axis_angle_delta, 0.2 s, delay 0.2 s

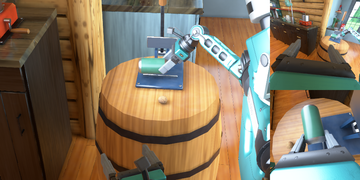R 337 -660 90, 66 0 -75, 0 -100 0, 64. L 391 92 284, 48 -88 -7, -88 -47 -7, 94. Camera 285 769 943, 10 -82 -57, -99 -11 -1

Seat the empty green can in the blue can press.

right position: -3.4 -3.6 -0.8; rotation: -0.54 0.73 -0.41 0.2; gripper: 6.1
left position: 0.0 0.0 0.0
